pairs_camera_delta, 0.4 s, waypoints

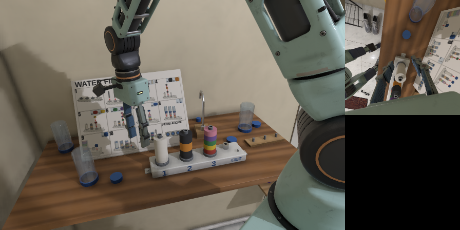R -105 63 651, 6 88 47, -65 -32 69, 60. Base. Camera 1367, -5 -88 -47

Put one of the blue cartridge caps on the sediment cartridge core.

position x=-72 y=+56 z=+9 rotation rx=+0.1 ry=-0.3 rz=+0.4 | base forward=+0 left=+0 turn_left=+0.0
